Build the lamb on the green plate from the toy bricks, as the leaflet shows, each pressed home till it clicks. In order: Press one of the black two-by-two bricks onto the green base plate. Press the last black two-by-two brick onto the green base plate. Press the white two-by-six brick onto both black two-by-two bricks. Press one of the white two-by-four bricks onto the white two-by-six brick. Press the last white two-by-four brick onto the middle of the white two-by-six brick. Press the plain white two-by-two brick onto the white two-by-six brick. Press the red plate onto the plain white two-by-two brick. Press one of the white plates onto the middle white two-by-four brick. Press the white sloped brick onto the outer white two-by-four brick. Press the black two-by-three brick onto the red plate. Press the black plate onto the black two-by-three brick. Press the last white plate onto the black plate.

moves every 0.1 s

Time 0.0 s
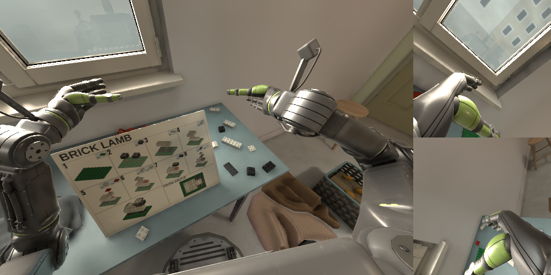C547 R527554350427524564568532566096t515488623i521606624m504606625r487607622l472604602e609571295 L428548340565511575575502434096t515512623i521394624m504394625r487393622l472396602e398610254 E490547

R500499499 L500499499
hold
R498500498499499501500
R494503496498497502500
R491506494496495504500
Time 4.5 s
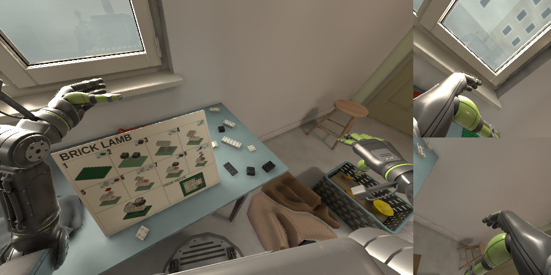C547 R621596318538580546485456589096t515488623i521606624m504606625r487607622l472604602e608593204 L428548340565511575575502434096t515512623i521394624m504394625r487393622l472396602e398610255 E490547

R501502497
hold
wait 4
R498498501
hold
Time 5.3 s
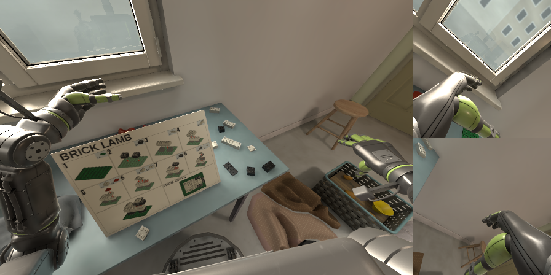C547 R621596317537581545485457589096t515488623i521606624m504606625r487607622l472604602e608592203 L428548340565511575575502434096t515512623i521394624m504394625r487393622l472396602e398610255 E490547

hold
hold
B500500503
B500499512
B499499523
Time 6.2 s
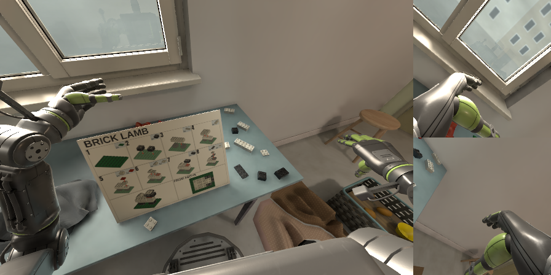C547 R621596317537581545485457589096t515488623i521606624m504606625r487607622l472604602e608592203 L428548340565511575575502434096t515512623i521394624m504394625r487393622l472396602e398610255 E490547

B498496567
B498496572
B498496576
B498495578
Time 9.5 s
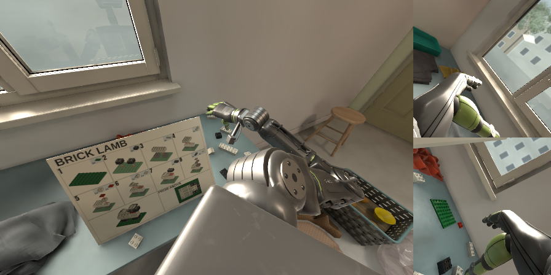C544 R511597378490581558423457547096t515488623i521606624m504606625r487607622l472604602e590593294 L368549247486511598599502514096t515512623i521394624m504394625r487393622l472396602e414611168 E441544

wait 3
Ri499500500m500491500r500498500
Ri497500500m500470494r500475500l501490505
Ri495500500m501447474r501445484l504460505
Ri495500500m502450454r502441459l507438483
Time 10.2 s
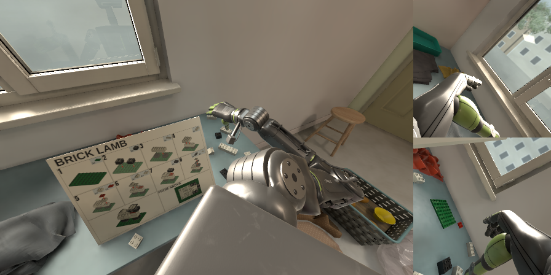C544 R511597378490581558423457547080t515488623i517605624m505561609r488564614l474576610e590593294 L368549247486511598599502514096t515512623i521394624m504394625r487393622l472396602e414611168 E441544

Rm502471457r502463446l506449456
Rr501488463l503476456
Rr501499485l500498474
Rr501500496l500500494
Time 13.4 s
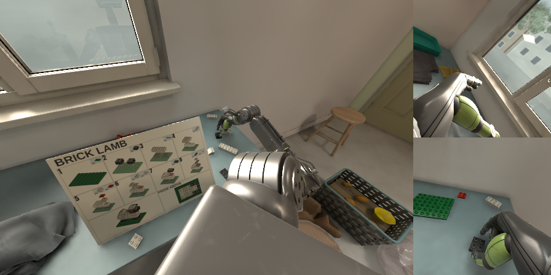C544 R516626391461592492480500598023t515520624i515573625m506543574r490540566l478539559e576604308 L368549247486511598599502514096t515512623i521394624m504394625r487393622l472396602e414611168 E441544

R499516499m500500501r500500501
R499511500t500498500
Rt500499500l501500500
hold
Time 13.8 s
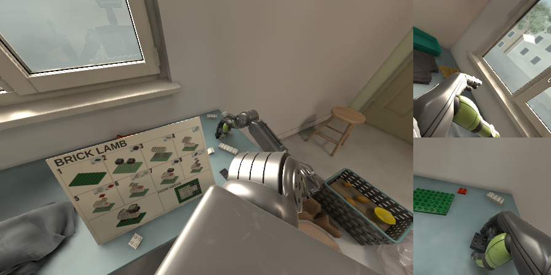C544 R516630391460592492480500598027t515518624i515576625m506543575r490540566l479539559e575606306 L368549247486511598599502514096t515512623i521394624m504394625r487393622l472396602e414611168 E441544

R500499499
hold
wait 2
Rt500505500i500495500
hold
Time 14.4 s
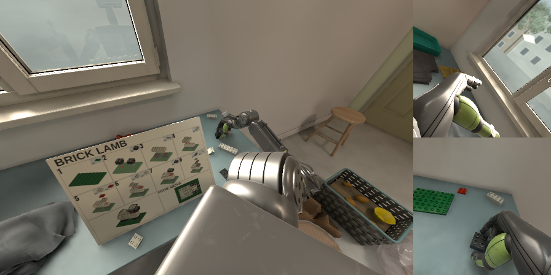C544 R516630391460592492480500598025t515519624i515575626m506543575r490540567l479539559e575606306 L368549247486511598599502514096t515512623i521394624m504394625r487393622l472396602e414611168 E441544

Rt500505500i500495500
Rt500504500i500495500
Rt500504500i500495500
Rt500504500i500494500
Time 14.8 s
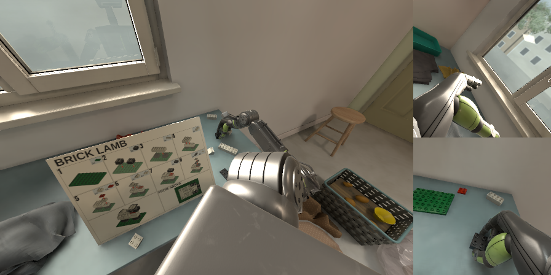C544 R516630391461592492480500598017t515524624i515569626m506543575r490540567l479539559e575606306 L368549247486511598599502514096t515512623i521394624m504394625r487393622l472396602e414611168 E441544

Rt500505499i500494499r500500499
Rt502519495i503481494m500500497r500500497l500500498
Rt503531488i505469487
Rt504535485i506466484m500500497r500500497l500500497
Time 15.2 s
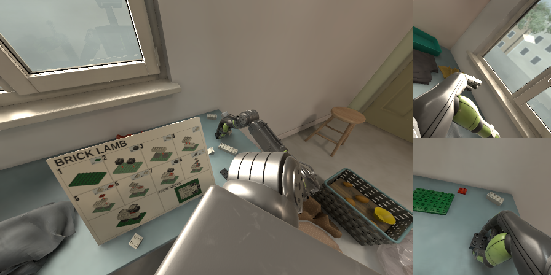C544 R516630391461592492480500598014t515526624i517566625m506544572r490540564l479539557e575606306 L368549247486511598599502514096t515512623i521394624m504394625r487393622l472396602e414611168 E441544

R497494500t504536485i505465484m500500497r500500497
R494486500t504535486m500500497r500500497l501501498
R485480501500499500500m500500497r500500497l501501498
R472479502500497500500m500500497r500500497l500501498e496490522
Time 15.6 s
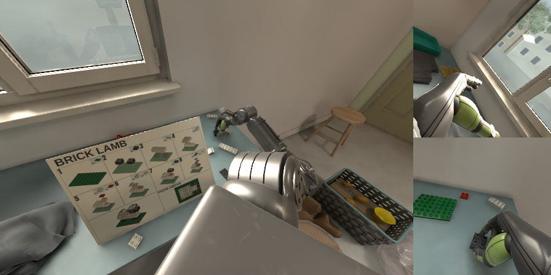C544 R512625392460591492479500598013t515526624i516566625m506544568r490540560l479540554e575605309 L368549247486511598599502514096t515512623i521394624m504394625r487393622l472396602e413611168 E441544

R460483504500495500500
R452489504500493500500m500500497r500501497l500500498
R448494504500492500500
R447498504500492500500m500500497l500501498
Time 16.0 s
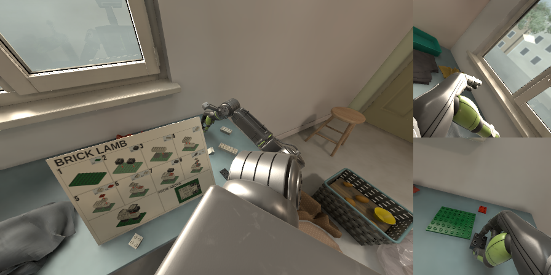C544 R491621393462592487469500595013t515526624i516566625m507544565r490541557l479541552e569600322 L368549247486512598599502514096t515512623i521394624m504394625r487393622l472396602e414611168 E441544

R447501504500493500500
R447503503500493501500m500501498r499501499
R450503501500493501500
R454504500500493501500
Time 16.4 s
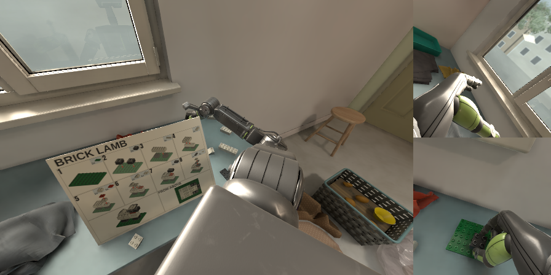C544 R470622394464592483459501591014t515526624i516566625m507545563r490542557l478542551e558596334 L368549247486512598599502514096t515512623i521394624m504394625r487393622l472396602e414611168 E441544

R462506500501493501500r500502499
R473508499501495501500
R485506498500497501500
R494502498
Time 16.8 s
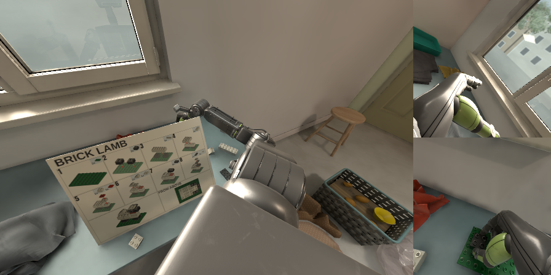C544 R460626394464591481453500588014t515526624i516566625m507545563r490543556l478542551e550597338 L368549247486512598599502514096t515512623i521394624m504394625r487393622l472396602e414611168 E441544

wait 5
R501498499
hold
hold
hold
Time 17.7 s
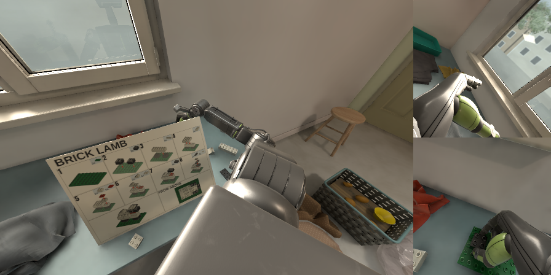C544 R460626394464591481453500588014t515526624i516566625m507545563r490543556l478542551e550597338 L368549247486512598599502514096t515512623i521394624m504394625r487393622l472396602e414611168 E441544

R502501499501501498500
R503503500501502496500
R502503500501502497500
R500502500
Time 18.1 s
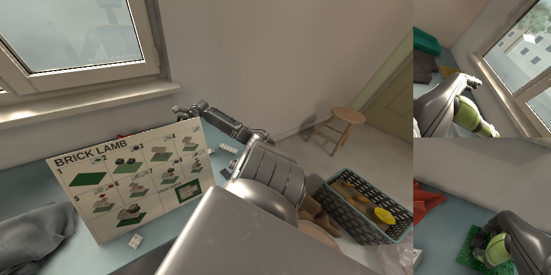C544 R461627395467593483455501589014t515526624i516566625m507545563r490543556l478542551e550597338 L368549247486512598599502514096t515512623i521394624m504394625r487393622l472396602e414611168 E441544

R499502499
R499501500
R500500500
R500500500
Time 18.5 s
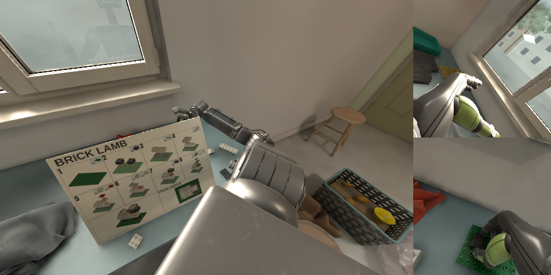C544 R461628395467593483455501589014t515526624i516566625m507545563r490543556l478542551e549598338 L368549247486512598599502514096t515512623i521394624m504394625r487393622l472396602e414611168 E441544

R500501499
hold
hold
R500504499
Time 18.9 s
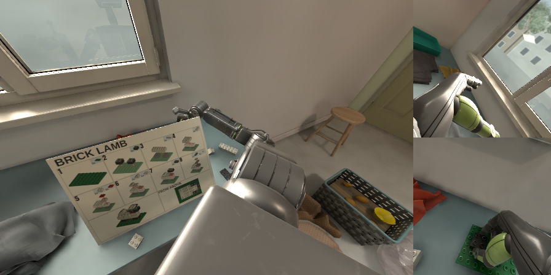C544 R460628395467593483455500589014t515526624i516566625m507545563r490543556l478542551e549598338 L368549247486512598599502514096t515512623i521394624m504394625r487393622l472396602e414611168 E441544

R501507499
R501510499
R500513499
R500512499
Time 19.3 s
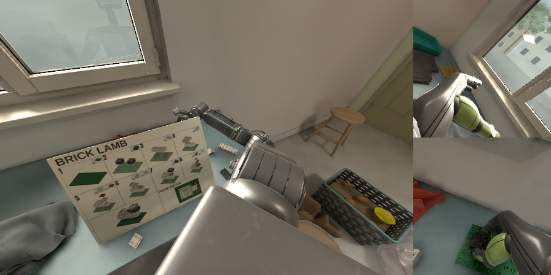C544 R460629396466592483455499589014t515526624i516566625m507545563r490543556l478542551e549598338 L368549247486511598599502514096t515512623i521394624m504394625r487393622l472396602e414611169 E441544

R500512498499500499500
R500506498
R500500499
R500500499
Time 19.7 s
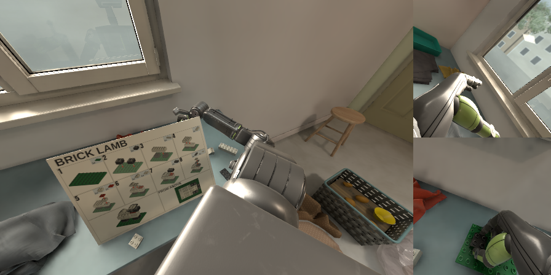C544 R461629395466593483455500589014t515526624i516566625m507545563r490543556l478542551e549598338 L368549247486512598599502514096t515512623i521394624m504394625r487393622l472396602e414611168 E441544

hold
hold
R500499498t503528490i504473489
R500498499t501510498i501490498
R500498499t500499500i500501500
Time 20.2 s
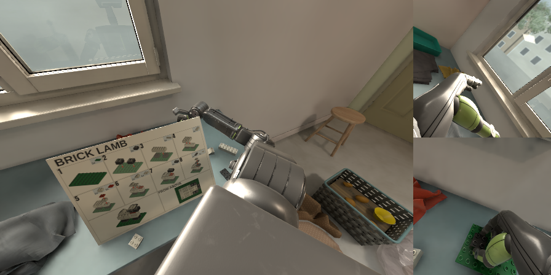C544 R461629395466593483455501589014t515526624i515566625m507545563r490543556l478542551e549598338 L368549247486512598599502514096t515512623i521394624m504394625r487393622l472396602e414611168 E441544

R501496499t500497500i501503500
R503490500t500496500i501505500
R506483501500498499500t500489500i500512500m500499505r500498504l500499501
R517478502502492497500t500491500i500509500m500498507r500499503l501498505
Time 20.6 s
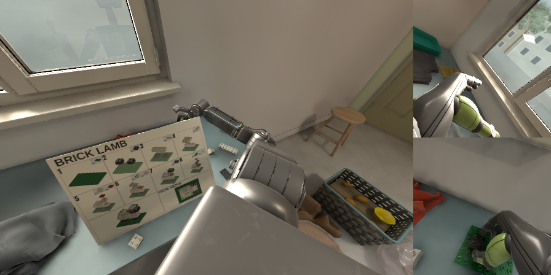C544 R462625395467593482454501589023t515520624i516573626m507544564r490543557l478541551e550596339 L368549247486512598599502514096t515512623i521394624m504394625r487393622l472396602e414611168 E441544

R528476501503486496500t500495500i499505500m500498507r500498507l500499504
R538480494503484495500m500500506r500500504l500499503
R544485487504485495500t500501500m500501504r500500504l500500502
R546489481504487496500m500501503r500500502
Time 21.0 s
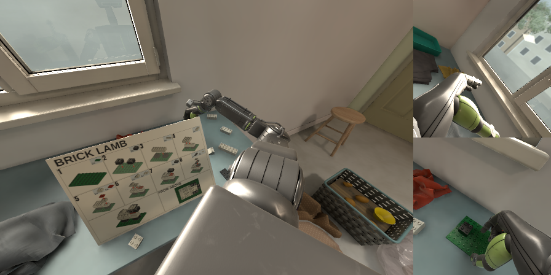C544 R477617393478596481436500577030t515515624i515578626m507543572r490541563l478540556e562589337 L368549247486512598599502514096t515512623i521394624m504394625r487393622l472396602e414611168 E441544

R546492476503488496500r500500502l501500502
R544495472503489496500
R542496470503489497500r500499501l500500502
R541497468502490497500r500499501
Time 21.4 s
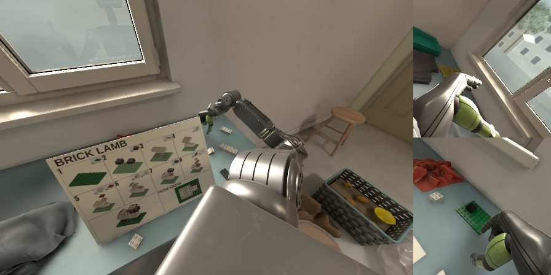C544 R497615382485598484424499565030t515516624i515578626m507543574r490541565l479540558e572595325 L368549247486511598599502514096t515512623i521394624m504394625r487393622l472396602e414611168 E441544

R539498465502491497500r500499501
R537499463502491497500l501499501
R536500461502491498500
R535500460502490498500
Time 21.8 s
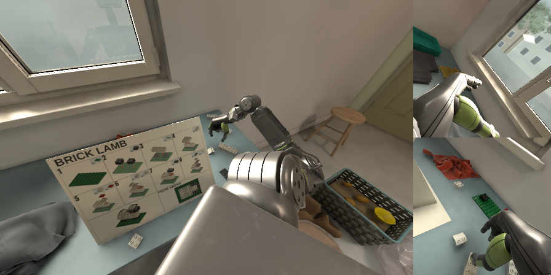C544 R513614367491599486416500554030t515516624i515578626m507543574r490540566l479539560e579600308 L368549247486511598599502514096t515512623i521394624m504394625r487393622l472396602e414611168 E441544

R533501459503490498500
R531501457503491498500
R530502456503490498500
R528503455503489498500
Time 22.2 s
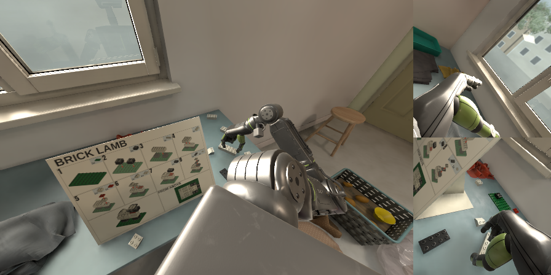C544 R528615349495599491409499541030t515516624i515578626m507543574r490540566l479539560e584603289 L368549247486511598599502514096t515512623i521394624m504394625r487393622l472396602e413611168 E441544

R525503455503489498500
R521505458504488498500
R517507462504487498500
R511509472503488499500
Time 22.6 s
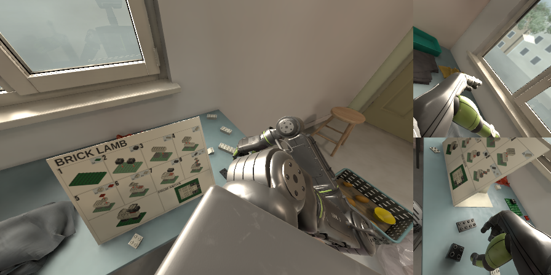C544 R537617334499600497403500526030t515516624i515578626m507543574r490540566l479539560e585602268 L368549247486511598599502514096t515512623i521394624m504394625r487393622l472396602e413611168 E441544

R506509482503491499500
R502506492501495499500
R500502498
hold
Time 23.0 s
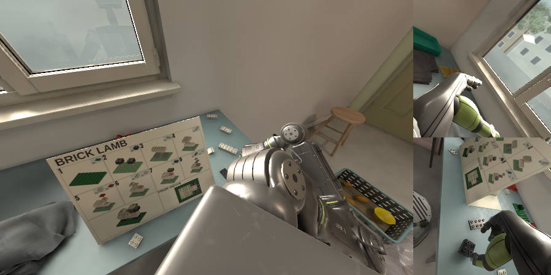C544 R540620327500600500401500515030t515516624i515578626m507543574r490540566l479539560e583603263 L368549247486511598599502514096t515512623i521394624m504394625r487393622l472396602e413611168 E441544

hold
R499500500500500500500
hold
R501503499t500503500i500496500
R505508497t501510499i501490499m500500498r500500498l500501498
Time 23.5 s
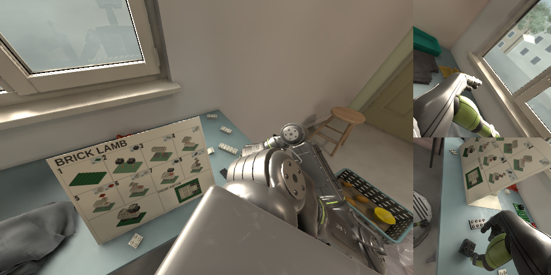C544 R540621327500600500401500515029t515516624i515577626m507543574r490540566l479539560e583603262 L368549247486511598599502514096t515512623i521394624m504394625r487393622l472396602e413611168 E441544

R506514496500499500500t501505499i501495499m499500500r500501500l500501500
R503519497t500499500i500502500m500500501r500500501
R501519499500499500500l500500501
R500515500m500500501
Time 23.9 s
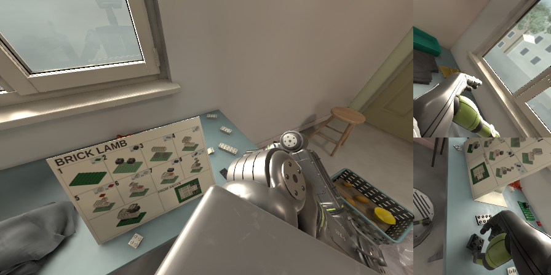C544 R542628326500600500401500514025t515519624i515575625m506543574r490540566l479540559e580604258 L368549247486511598599502514096t515512623i521394624m504394625r487393622l472396602e413611168 E441544

R499509500
R499503500
hold
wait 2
R499500501
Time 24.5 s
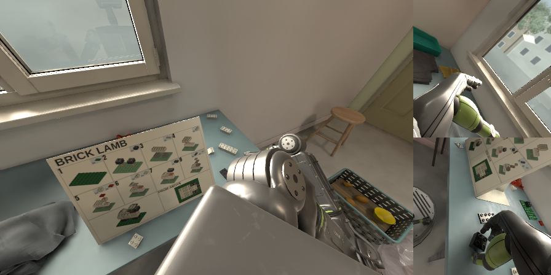C544 R542631325500600500401500513026t515518624i515576625m506543574r490540566l479540560e579605257 L368549247486511598599502514096t515512623i521394624m504394625r487393622l472396602e413611168 E441544

R499500502
hold
R499499501
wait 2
Rt500505500i500495500
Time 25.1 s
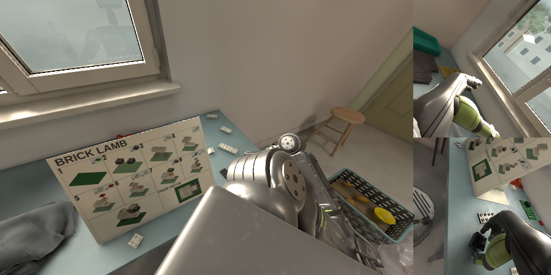C544 R542631326500600500401500513026t515518624i515576625m506543574r490540566l479540560e580605257 L368549247486511598599502514096t515512623i521394624m504394625r487393622l472396602e413611168 E441544

hold
Rt500505500i500495500
Rt500504500i500495500
Rt500504500i500495500
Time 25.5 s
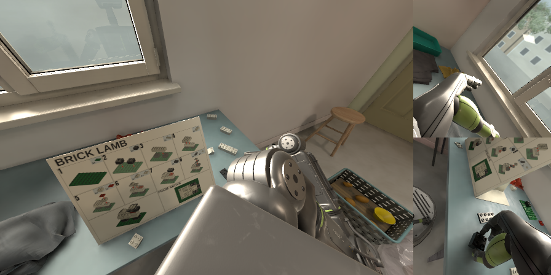C544 R542631326500600500401500513018t515524624i515570626m506543574r490540566l479540560e580605257 L368549247486511598599502514096t515512623i521394624m504394625r487393622l472396602e413611168 E441544

Rt500504500i500495500
Rt500505499i500493499r500500499
Rt502519495i503480494m500500497r500500497l500500498
Rt503531488i505469487
Rt504535485i506466484m500500497r500500497l501500497
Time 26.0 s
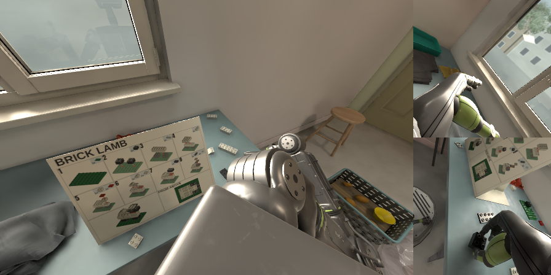C544 R542631326500600500401500513014t515526624i516567625m506543572r490540564l478540558e580605257 L368549247486511598599502514096t515512623i521394624m504394625r487393622l472396602e413611168 E441544

R499498501t503536485i505465484m500500497r500500497
R497491503t504535486m500500497r500500497l501501498
R495484506m500500497r500500497l500500498
R491479516t504535485m500500497r500500497l500500498
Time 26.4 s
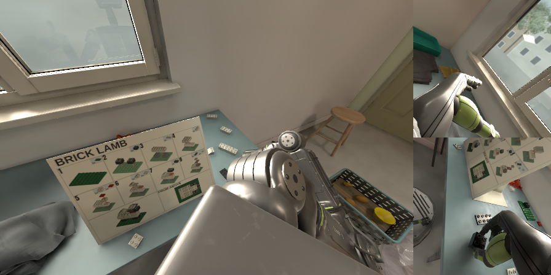C544 R541627327500600500401500513013t515527624i516567625m506543569r490540561l479540555e581604260 L368549247486511598599502514096t515512623i521394624m504394625r487393622l472396602e413611168 E441544

R486478527
R481482536m500500497r500501497l500501498
R478486542500501501500
R476489544500506501500t505535485m500500497l500501498e497501551
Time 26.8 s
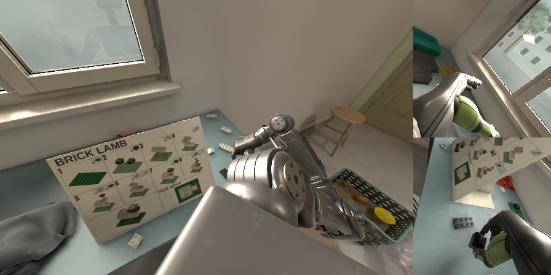C544 R534619341500600500401500514013t515527624i516567625m506544565r490541557l478541553e585603280 L368549247486511598599502514096t515512623i521394624m504394625r487393622l472396602e413611168 E441544

R475492544500512500500e493501546
R475494544500514500500m500501498r499501499
R474495544501514500500
R473496543501513500500
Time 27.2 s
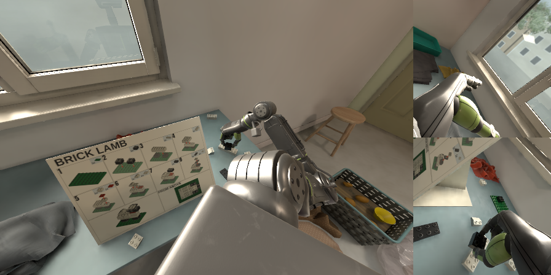C544 R523616361500600499405500532013t515527624i516567625m506544563r490541556l478541552e581602300 L368549247486511598599502514096t515512623i521394624m504394625r487393622l472396602e413611168 E441544

R472497542501513500500m500501500r500502499l500501499
R470499541501513500500
R468500540501514500500
R466500538501514500500
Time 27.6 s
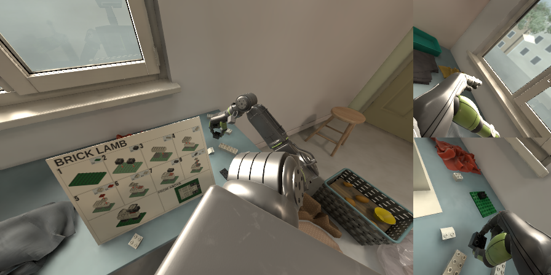C544 R510616379500600499413500550014t515527624i516567625m506545563r490543556l478542551e575599316 L368549247486512598599502514096t515512623i521394624m504394625r487393622l472396602e413611168 E441544

R465501536501514500500
R463504533501514500500
R460505530501515500500
R457507527501516500500
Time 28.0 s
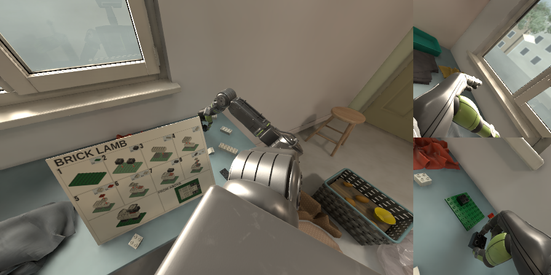C544 R497617392500600499424500565014t515527624i516567625m506545563r490543556l478542551e567592331 L368549247486512598599502514096t515512623i521394624m504394625r487393622l472396602e414611168 E441544

R456509522501517501500
R460512516501518501500
R464513510501518501500
R473513504500514500500
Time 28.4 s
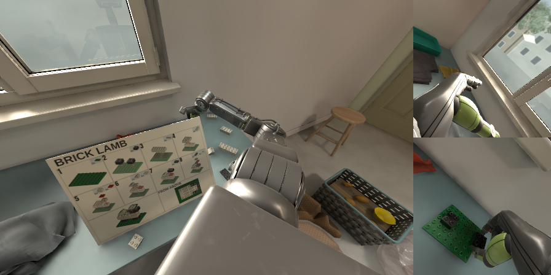C544 R478622402500600500446500584014t515527624i516567625m506545563r490543556l478542551e555588341 L368549247486512598599502514096t515512623i521394624m504394625r487393622l472396602e414611168 E441544

R483512500500509500500
R491507498
hold
hold
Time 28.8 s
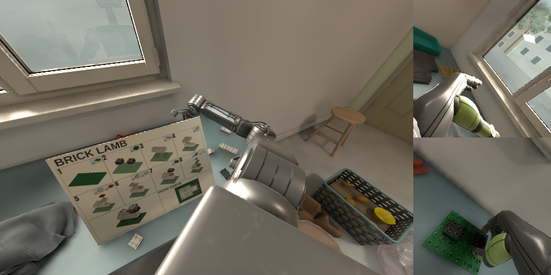C544 R473626402500600500453500588014t515527624i516567625m506545563r490543556l478542551e550591342 L368549247486512598599502514096t515512623i521394624m504394625r487393622l472396602e414611168 E441544

hold
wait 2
R501498498
hold
hold
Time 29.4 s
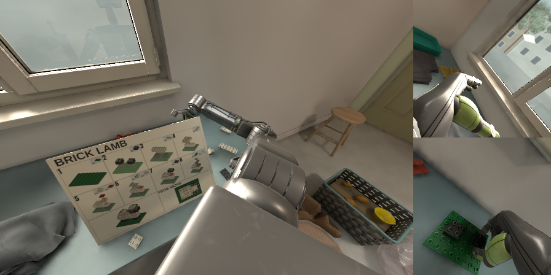C544 R474625402500600500453500588014t515527624i516567625m506545563r490543556l478542551e550591342 L368549247486512598599502514096t515512623i521394624m504394625r487393622l472396602e414611168 E441544

hold
R503501498500502501500
R505503497500504501500
R503503498
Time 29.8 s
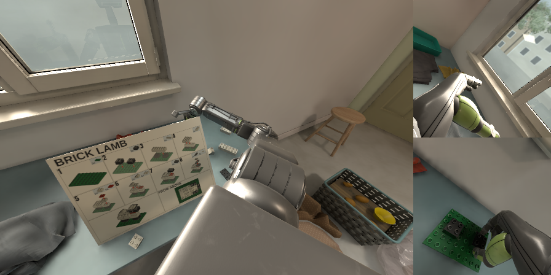C544 R475627401499600500456500590014t515527624i516567625m506545563r490543556l478542551e551592341 L368549247486512598599502514096t515512623i521394624m504394625r487393622l472396602e414611168 E441544

R501502499
R500501500
R500501500t506535485
hold
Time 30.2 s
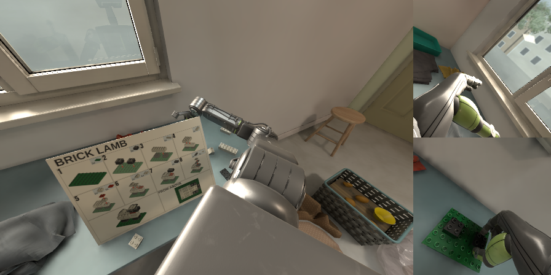C544 R475628402499600500456500590014t516527624i516567625m506545563r490543556l478542551e551592341 L368549247486512598599502514096t515512623i521394624m504394625r487393622l472396602e414611168 E441544

R501500500
R500501499
hold
hold
